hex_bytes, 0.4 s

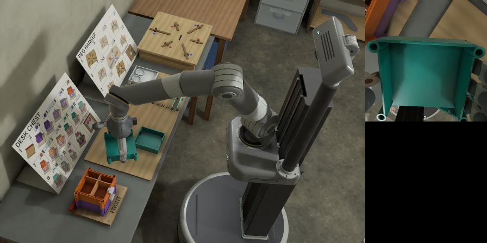R -117 1427 1035, 1 100 1, -23 0 97, 106, tips 0 -68 176, 30 62 178, 0 62 178, -30 62 178. Base. Camera 1608, 7 77 63, 100 -9 0

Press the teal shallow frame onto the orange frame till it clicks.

AE347A6F48087EFB82667800800800800800800800800800800800800800800800
